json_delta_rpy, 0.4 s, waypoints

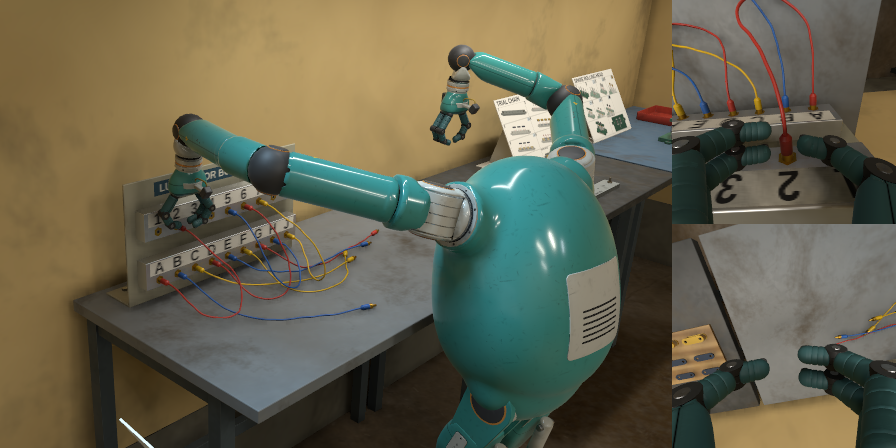R 453 -278 302, 4 0 -100, 1 100 0, 24, tips 0 -21 129, 12 20 130, -12 20 130. L 541 501 191, 12 0 -99, -2 100 0, 22, tips 0 20 129, 12 -19 130, -12 -19 130. Base. Camera -936 1337 861, 70 -61 -36, -64 -76 5

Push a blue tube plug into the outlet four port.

{"right": {"position": {"x": -0.9, "y": -0.2, "z": 0.5}, "rotation": {"roll": 0.0, "pitch": -0.1, "yaw": 0.0}, "thumb": {"thumb_x": 0.0, "thumb_y": -0.1, "thumb_z": -0.1}, "index": {"index_x": 0.0, "index_y": 0.1, "index_z": -0.1}, "middle": {"middle_x": 0.0, "middle_y": 0.1, "middle_z": -0.1}}, "left": {"position": {"x": -91.7, "y": -79.9, "z": 82.3}, "rotation": {"roll": -1.5, "pitch": -0.2, "yaw": -23.6}, "grip": 0.19, "thumb": {"thumb_x": 0.0, "thumb_y": 1.2, "thumb_z": 0.1}, "index": {"index_x": 0.0, "index_y": -0.7, "index_z": 0.0}, "middle": {"middle_x": 0.0, "middle_y": -1.2, "middle_z": 0.0}}, "base": {"forward": 0.1, "left": 0.0, "turn_left": 0.0}}
